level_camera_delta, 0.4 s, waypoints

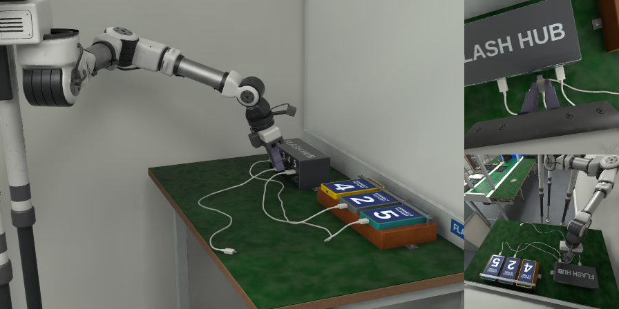R 112 608 1896, 32 94 11, 33 -1 -94, 14. Base. Camera 1403, -1 29 96, 100 2 0

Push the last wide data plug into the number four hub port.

R512500505500500500486 B500500500
